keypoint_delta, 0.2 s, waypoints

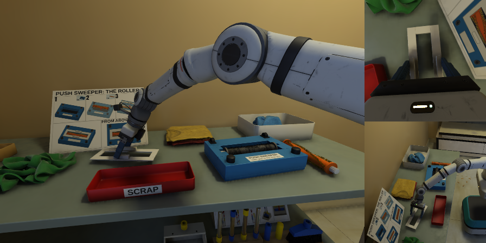R -241 272 590, -50 87 5, 10 0 99, 83. Base. Camera 316, -1 27 96, 100 3 0

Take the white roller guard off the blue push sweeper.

R501513500498501484501501514 B500500500
